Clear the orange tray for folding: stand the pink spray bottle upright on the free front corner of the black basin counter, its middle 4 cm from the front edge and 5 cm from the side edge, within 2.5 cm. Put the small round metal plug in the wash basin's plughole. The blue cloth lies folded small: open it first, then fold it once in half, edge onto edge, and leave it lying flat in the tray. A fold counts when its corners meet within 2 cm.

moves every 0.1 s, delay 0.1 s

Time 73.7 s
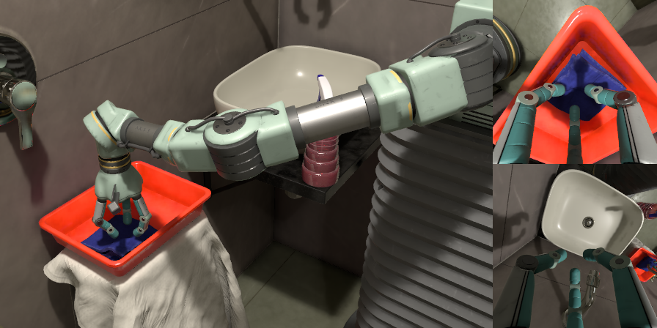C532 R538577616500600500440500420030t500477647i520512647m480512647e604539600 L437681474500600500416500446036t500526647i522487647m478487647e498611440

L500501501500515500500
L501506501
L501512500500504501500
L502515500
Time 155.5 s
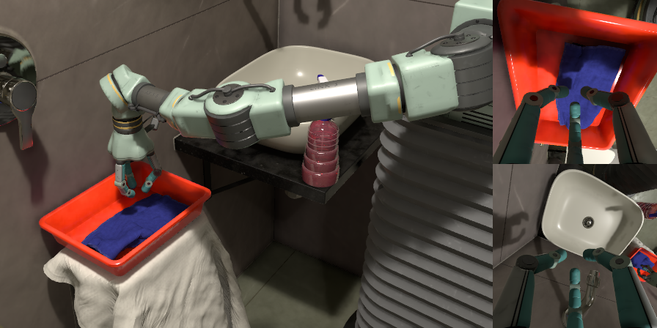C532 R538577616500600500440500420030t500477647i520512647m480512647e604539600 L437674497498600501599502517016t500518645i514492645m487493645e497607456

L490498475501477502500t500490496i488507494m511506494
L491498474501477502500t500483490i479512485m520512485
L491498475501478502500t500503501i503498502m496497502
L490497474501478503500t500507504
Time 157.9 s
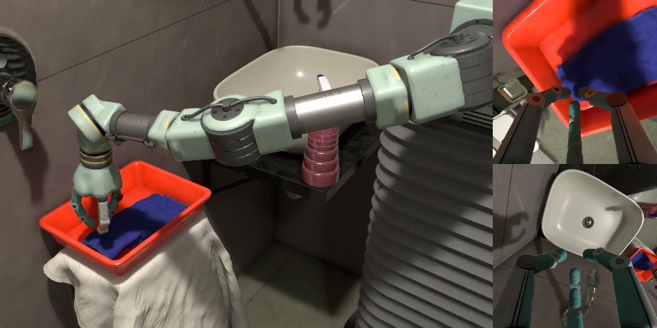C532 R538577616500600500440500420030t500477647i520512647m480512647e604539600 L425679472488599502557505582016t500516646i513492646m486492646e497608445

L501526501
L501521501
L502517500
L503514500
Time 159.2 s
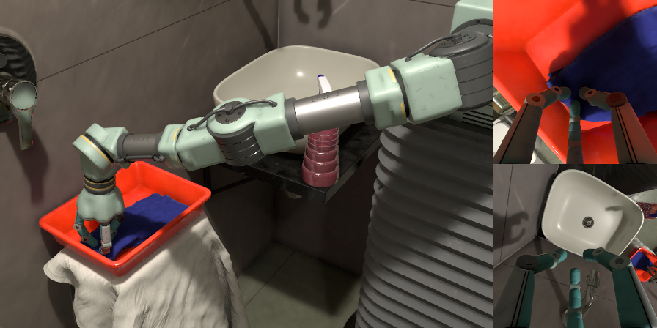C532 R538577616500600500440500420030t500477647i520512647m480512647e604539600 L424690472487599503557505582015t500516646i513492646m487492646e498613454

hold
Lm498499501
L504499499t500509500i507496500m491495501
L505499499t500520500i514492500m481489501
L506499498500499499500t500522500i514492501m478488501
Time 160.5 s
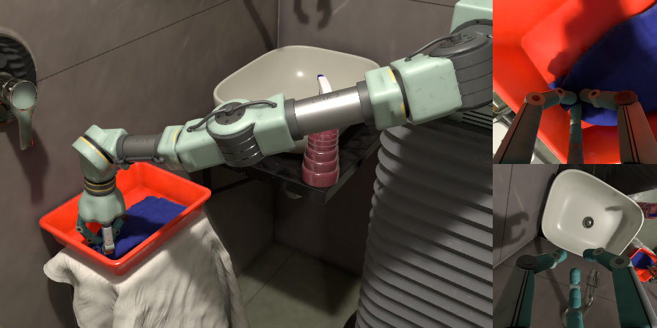C532 R538577616500600500440500420030t500477647i520512647m480512647e604539600 L425690471489599503557503582005t500514638i507500636m490497637e498613454

Lt500498501i493501500m509502499
Lt500501503i497498503m504499502
Lt500500502i497498503m504499502
L504495499t500497501i494500501m507501500
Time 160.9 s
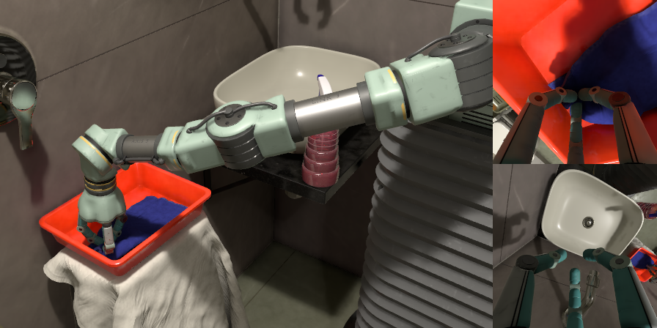C532 R538577616500600500440500420030t500477647i520512647m480512647e604539600 L425690471489599503557503582007t500515643i507498641m489496642e498613452

L504489499t500487496i483507492m518509491
L504481499t500488495i483508490
L503474500499500500500t500494498i489504495m512505494e496487491
L503467501t500498499i493501497m509502496
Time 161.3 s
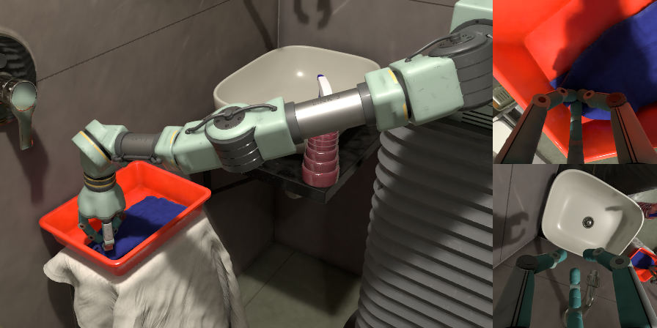C532 R538577616500600500440500420030t500477647i520512647m480512647e604539600 L425686471489599503557504582003t500511643i506499643m489497644e498612447

L503461503498500500500t500500501i495500499m506501498
L503461503t500501501i497499500m504500499
L502466503498500500500t500502501i498498500m503499499
L502474501i499498501m503499500
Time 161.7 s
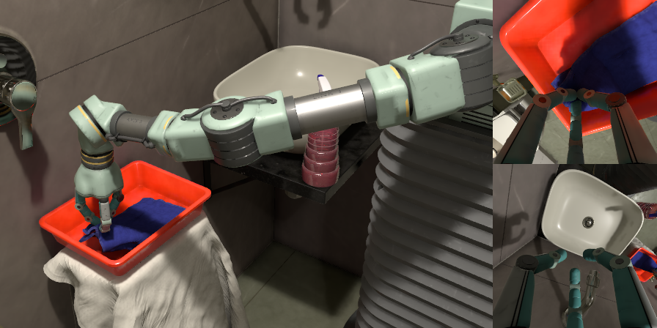C532 R538577616500600500440500420030t500477647i520512647m480512647e604539600 L425673472489599501557506582005t500513645i507498644m489496645e496605443

Lt500502501m502499500
Li500498501
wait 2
Lm501500500
Lt500501500
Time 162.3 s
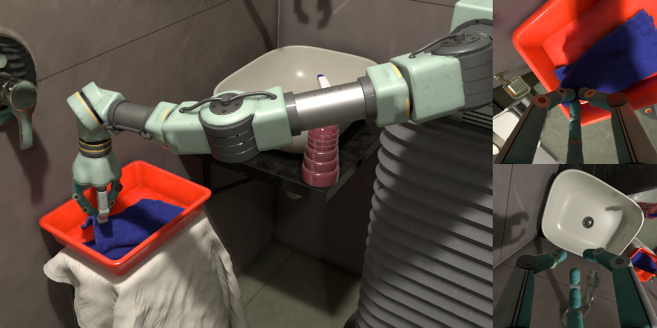C532 R538577616500600500440500420030t500477647i520512647m480512647e604539600 L425670472490599500557506582009t500516646i508496646m488494646e496604443

Li500499500
hold
Lt500507501i514491501m491494500
Lt500515501i524485500m481489500
Lt500516501m481489500
Li512493500m489494500
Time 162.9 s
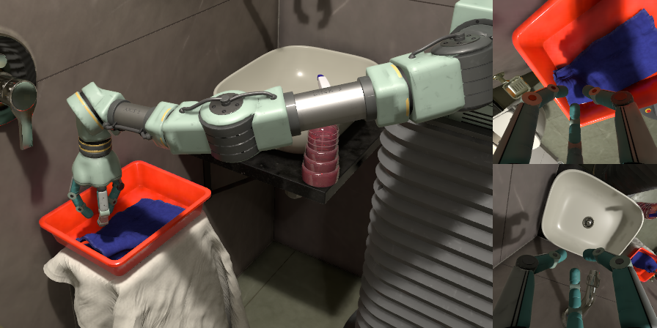C532 R538577616500600500440500420030t500477647i520512647m480512647e604539600 L425670472490599500557506582047t500530647i528484646m472484646e496604443

Li503498500m497498500
hold
L503498502500501500500t500494499i496502500m504502500
L505499505500504500500
L507500510499508499500t500494500i496502500m504502500
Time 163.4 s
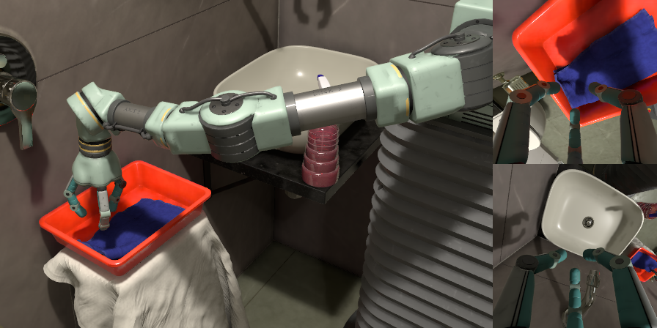C532 R538577616500600500440500420030t500477647i520512647m480512647e604539600 L426670472490599500557506582047t500530647i528484646m473484646e496604443

L510502516499513498500i496502500m504502500
L512504521499518498500i496502500m503502500
L513505524499521498500t500495498i494504498m507504498
L514505526499522498500t500500499i499501500m501501500
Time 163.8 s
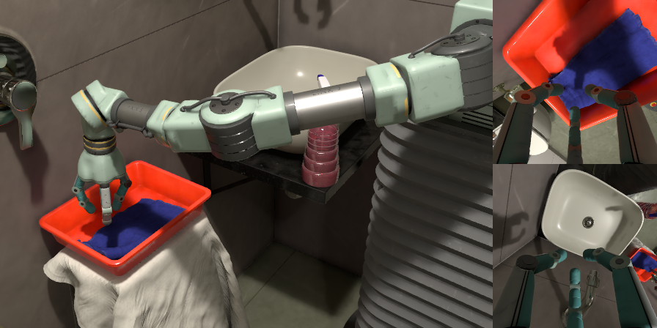C532 R538577616500600500440500420030t500477647i520512647m480512647e604539600 L428672478492600501570505571037t500526647i523486646m477486646e496605446

L515505527499522498500t500501500
L515505526499522498500
L515505527499523498500
L514505527499523498500
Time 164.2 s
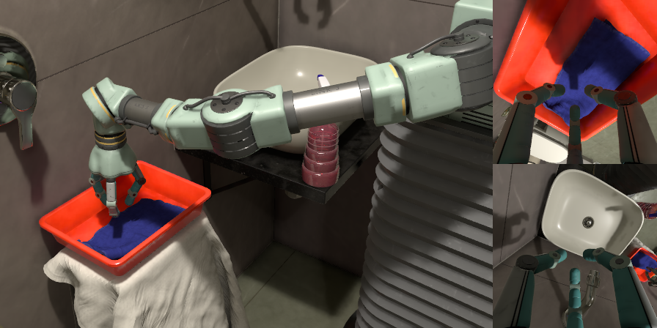C532 R538577616500600500440500420030t500477647i520512647m480512647e604539600 L432674487495600501587504550035t500526646i523487646m478487646e496607452

L515506527499523497500
L515506526499522497500
L515505525499522498500
L513504523499520498500
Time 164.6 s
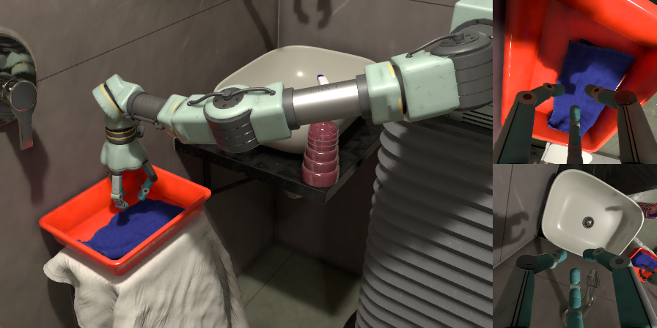C532 R538577616500600500440500420030t500477647i520512647m480512647e604539600 L436677497499600501597501524036t500526646i523487646m478487646e497609460

L511503518499516499500
L508501512499510499500
L506499506
L504498502500502500500
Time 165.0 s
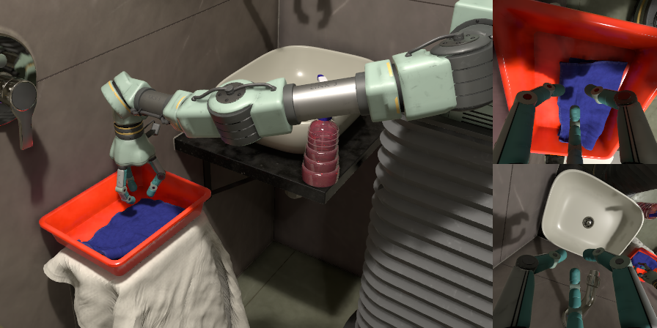C532 R538577616500600500440500420030t500477647i520512647m480512647e604539600 L439679503500600500600500507036t500526646i523487646m478487646e498609465

hold
hold
hold
hold
L504505499
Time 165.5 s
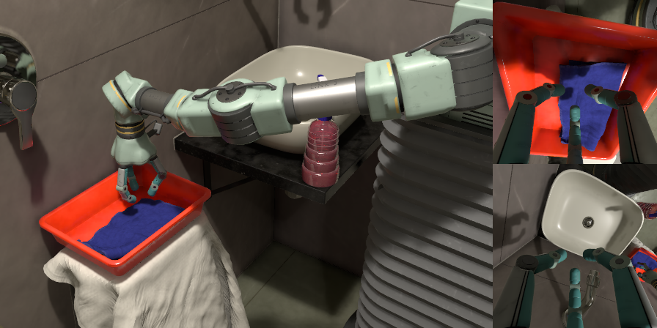C532 R538577616500600500440500420030t500477647i520512647m480512647e604539600 L439679503500600500600500506036t500526646i523487646m478487646e498609465

L506513498
L507520498
L507521497
L505519498
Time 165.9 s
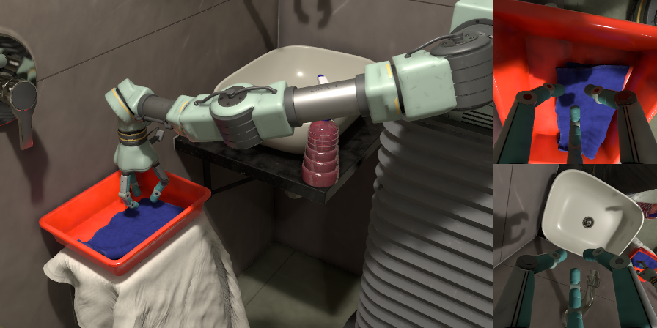C532 R538577616500600500440500420030t500477647i520512647m480512647e604539600 L440685503500600500600500506036t500526646i523487646m478487646e499612466

L505515499
L506509502500502500500
L508503504500504500500
L510499506500506500500
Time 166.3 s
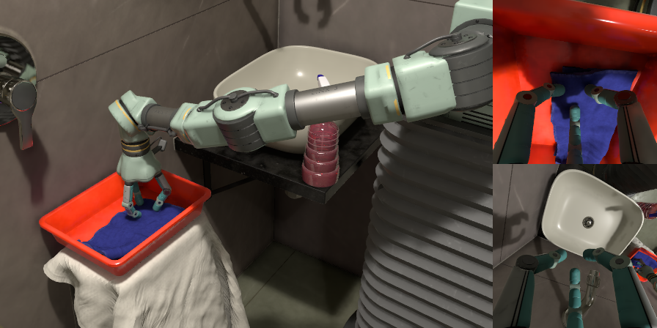C532 R538577616500600500440500420030t500477647i520512647m480512647e604539600 L441690504501600500600499504036t500526646i523487646m478487646e500615468

L510497506500506500500
L510498506500506500500
L510498506500506500500
L510498506500506500500e501498500
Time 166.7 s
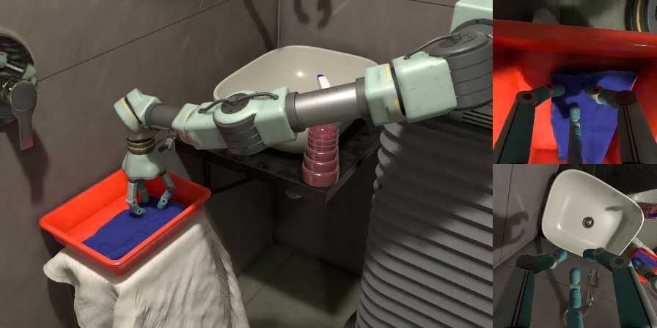C532 R538577616500600500440500420030t500477647i520512647m480512647e604539600 L444690506501600500600499496036t500526646i523487646m478487646e500616466

L509498505500505501500
L507497503
hold
hold
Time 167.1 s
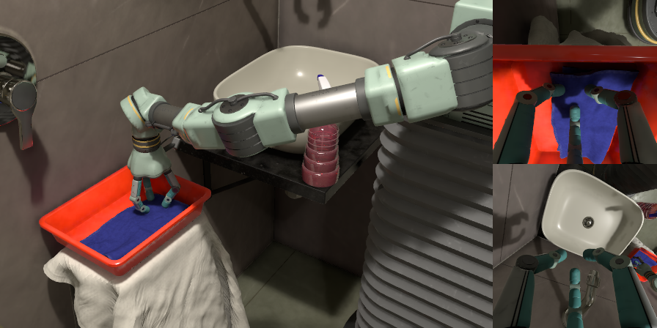C532 R538577616500600500440500420030t500477647i520512647m480512647e604539600 L446690508500600500600500492036t500526646i523487646m478487646e500615464

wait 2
L502498500
L501498501
L498498503500498500500
L497495503
L497491503500498500500
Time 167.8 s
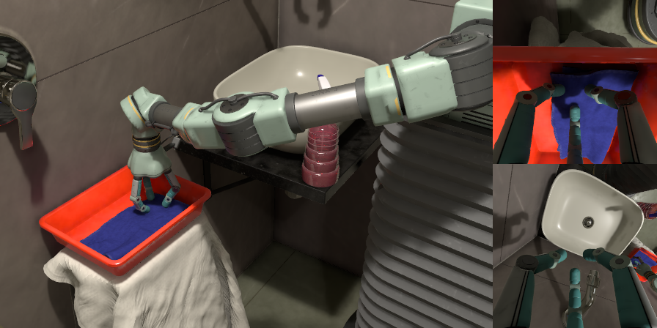C532 R538577616500600500440500420030t500477647i520512647m480512647e604539600 L445690508500600500600500493036t500526646i523487646m478487646e500615467

L498487502501497500500
L498485503501495501500
L496486502502491502500
L493488504503487503500
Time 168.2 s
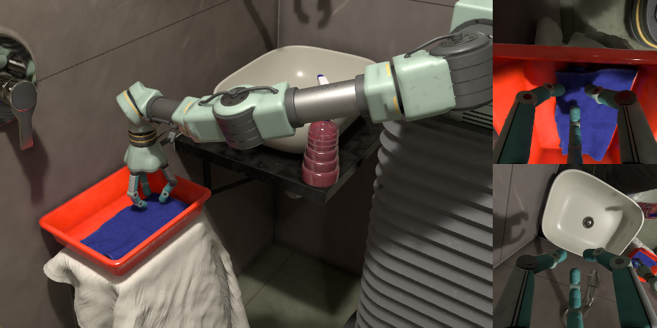C532 R538577616500600500440500420030t500477647i520512647m480512647e604539600 L443686510500600501600500497036t500526646i523487646m478487646e500612468

L490491505504483504500
L489493506505481504500
L489494506505481505500
L490494506505482504500
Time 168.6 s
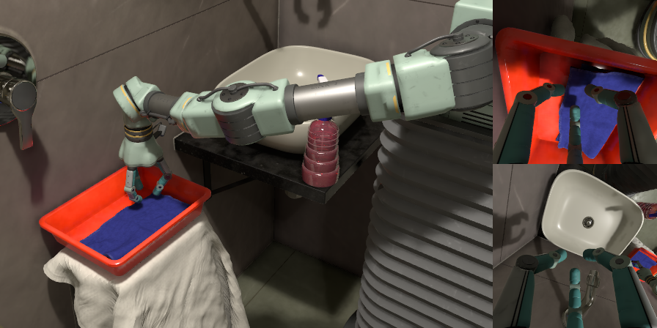C532 R538577616500600500440500420030t500477647i520512647m480511647e604539600 L439684512495600505598504517036t500526646i523487646m478487646e500611469

L492495505504485504500
L495495503503489503500
L498496501502493502500
L500497500501496501500
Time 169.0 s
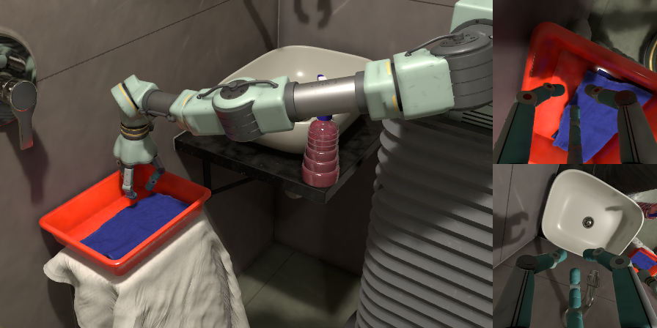C532 R538577616500600500440500420030t500477647i520512647m480512647e604539600 L435683514490599508594507534036t500526646i523487646m478487646e500611470

hold
hold
hold
hold
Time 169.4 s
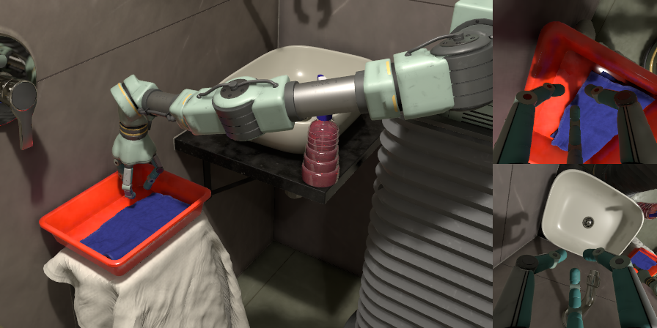C532 R538577616500600500440500420030t500477647i520512647m480512647e604539600 L435683514489599508593507536036t500526646i523487646m478487646e500611471

hold
hold
L504498498
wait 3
L503503501
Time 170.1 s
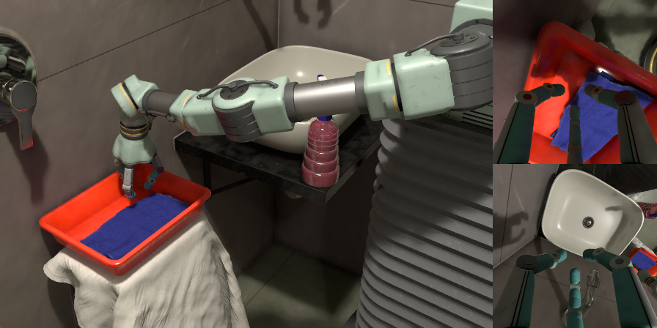C532 R538577616500600500440500420030t500477647i520512647m480512647e604539600 L435683514489599508593507536036t500526646i523487646m478487646e500611470

L503508502
L504513504
L504514503
L504512502
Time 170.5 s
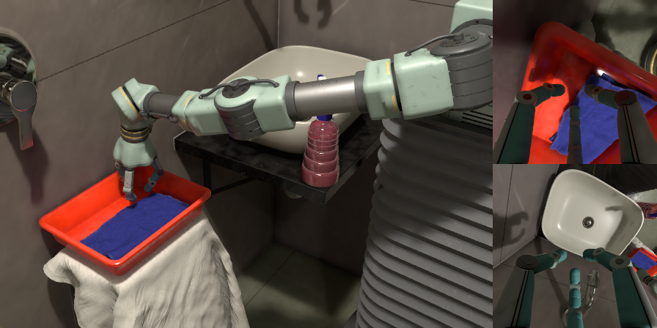C532 R538577616500600500440500420030t500477647i520512647m480512647e604539600 L435686515489599508593507536036t500526646i523487646m478487646e501612476

L504509500
L504504499500500501500
hold
hold
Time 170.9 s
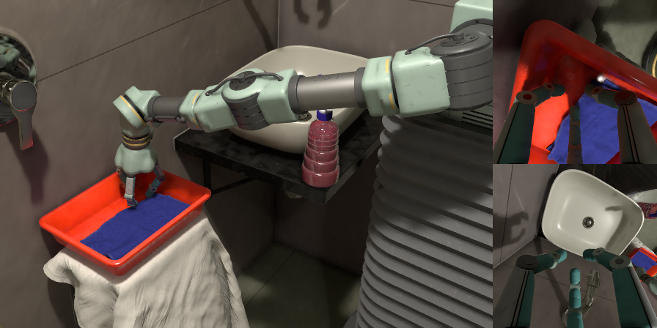C532 R538577616500600500440500420030t500477647i520512647m480512647e604539600 L435690515489599508593507536036t500526646i523487646m478487646e504612483

hold
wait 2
Lt500496500i496502500m504502500
L505497497e499502495
Lt500496500m504502500e498503494
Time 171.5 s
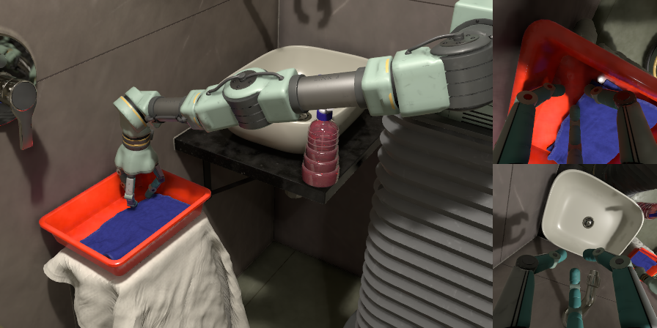C532 R538577616500600500440500420030t500477647i520512647m480512647e604539600 L435690515489599508593508536031t500523646i520488646m480488646e504612482

Lt500496500i496502500m504502500
Lt500496500i497502500m504502500
L505497499t500496500i496502500m504502500
L505497499t500496500i496502500m504503500
